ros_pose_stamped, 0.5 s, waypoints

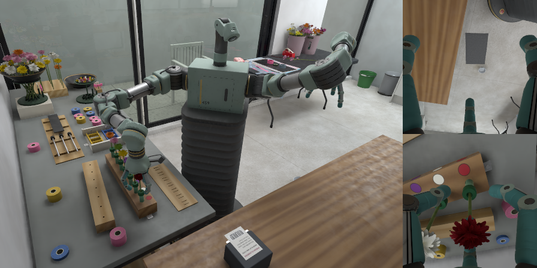R 529 -215 135, 0 1 -100, 100 -8 0, 63, tips 0 -39 146, 34 20 147, -34 20 147. L 47 503 405, 0 0 -100, 0 -100 0, 142, tips 0 82 147, 71 -41 147, -71 -41 147. Base. Camera 1271 154 858, -85 -15 -51, -20 98 4
right_pose: {position: {x: 0.5293, y: -0.2151, z: 0.1345}, orientation: {x: -0.734, y: -0.679, z: -0.002, w: 0.002}}
right_gripper: {position: 0.0630}
right_thumb: {thumb_x: 0.0000, thumb_y: -0.0394, thumb_z: 0.1465}
right_index: {index_x: 0.0343, index_y: 0.0197, index_z: 0.1471}
right_middle: {middle_x: -0.0342, middle_y: 0.0198, middle_z: 0.1470}
left_pose: {position: {x: 0.0474, y: 0.5034, z: 0.4053}, orientation: {x: 1.000, y: 0.000, z: -0.001, w: 0.001}}
left_gripper: {position: 0.1421}
left_thumb: {thumb_x: 0.0000, thumb_y: 0.0820, thumb_z: 0.1466}
left_index: {index_x: 0.0711, index_y: -0.0410, index_z: 0.1465}
left_middle: {middle_x: -0.0711, middle_y: -0.0410, middle_z: 0.1465}
base: {forward: 0.0000, left: 0.0000, turn_left: 0.000}

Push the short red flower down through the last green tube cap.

right_pose: {position: {x: 0.5296, y: -0.2152, z: 0.1755}, orientation: {x: -0.734, y: -0.679, z: -0.002, w: 0.002}}
right_gripper: {position: 0.0635}
right_thumb: {thumb_x: 0.0000, thumb_y: -0.0400, thumb_z: 0.1466}
right_index: {index_x: 0.0347, index_y: 0.0200, index_z: 0.1470}
right_middle: {middle_x: -0.0345, middle_y: 0.0200, middle_z: 0.1469}
base: {forward: -0.0001, left: 0.0001, turn_left: 0.000}
